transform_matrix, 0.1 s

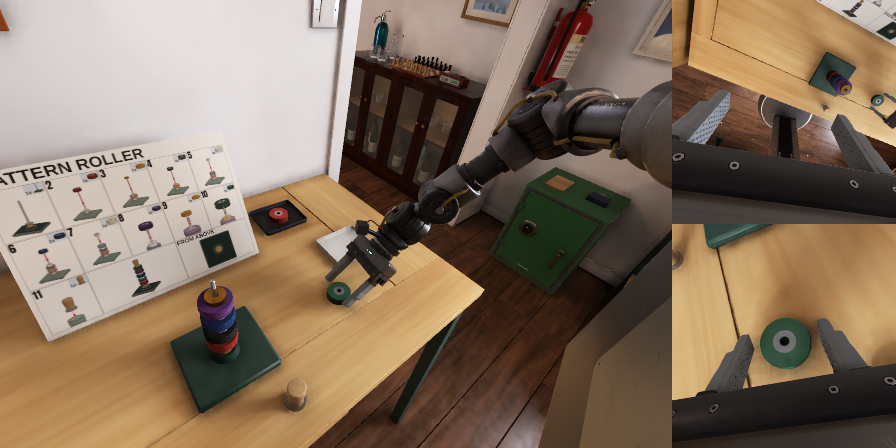R 459 -321 23, 25 70 -67, 94 -34 0, 69. L 571 158 513, 0 0 -100, 0 -100 0, 110. Camera 205 89 582, 45 -64 -62, -76 -64 11
right matrix: 0.233 0.939 0.253 0.459 0.627 -0.344 0.699 -0.321 0.743 -0.004 -0.669 0.023; gripper: 0.069
left matrix: 1.000 0.001 -0.002 0.571 0.001 -1.000 0.000 0.158 -0.002 0.000 -1.000 0.513; gripper: 0.110

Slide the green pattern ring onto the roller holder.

right matrix: 0.233 0.939 0.254 0.460 0.627 -0.344 0.698 -0.321 0.743 -0.004 -0.669 0.018; gripper: 0.029
left matrix: 1.000 0.001 -0.001 0.571 0.001 -1.000 0.000 0.158 -0.001 0.000 -1.000 0.513
